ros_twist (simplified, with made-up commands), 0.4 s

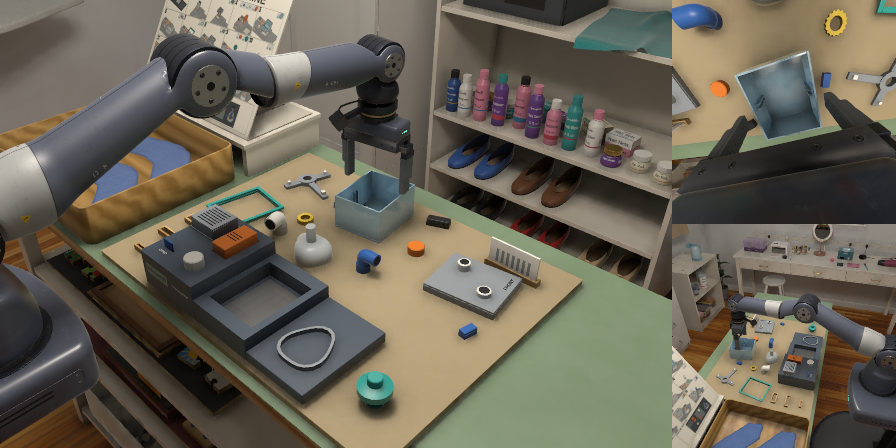R 734 -101 107, 0 0 -100, -12 99 0, 110. Base. Camera -80 -790 716, 59 58 -56, 69 -72 -2

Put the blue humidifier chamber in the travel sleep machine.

twist: {linear: {x: -0.004, y: -0.001, z: -0.014}, angular: {x: 0.00, y: 0.00, z: 0.00}}
gripper: {position: 0.110}
cmd_vel: {linear: {x: 0.000, y: 0.000}, angular: {z: 0.000}}
